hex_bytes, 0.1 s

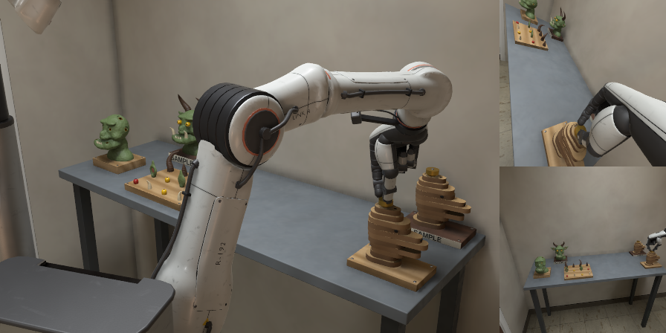R 282 473 1111, -1 100 0, 0 0 100, 0, tips 12 51 173, 24 80 175, 10 64 90, -15 60 80, -31 59 73. Base. Camera 1513, 0 35 94, 100 1 0

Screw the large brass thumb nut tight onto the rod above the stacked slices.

8048048018017FB856FFF800800800800800800800800800800800800800800800800800800
